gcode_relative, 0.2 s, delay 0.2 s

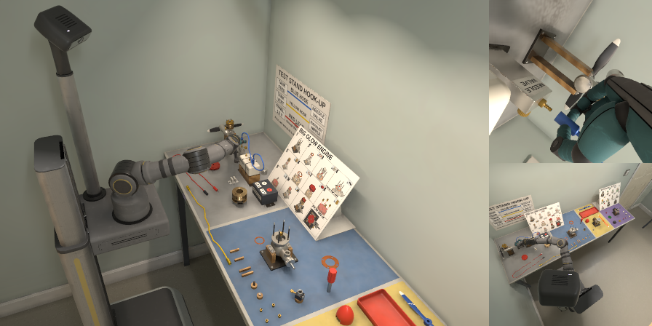R 642 283 127, 91 30 -30, -35 93 -14, 2, tips 16 28 90, 15 47 91, 5 38 52. Base. Camera -25 -1198 1108, 34 75 -57, 92 -40 2

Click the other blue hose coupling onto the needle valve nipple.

G91 G1 X-0.1 Y-0.8 Z-4.2 A-0.2 B0.2 C0.0 S0.3
